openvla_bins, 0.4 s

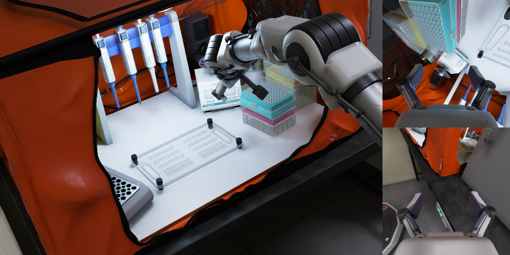R 615 -134 1270, -87 39 31, -6 -70 71, 96. L 115 -114 1291, 23 18 96, -69 72 3, 96. Camera 758, -15 -83 -54

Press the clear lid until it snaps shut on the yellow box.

done
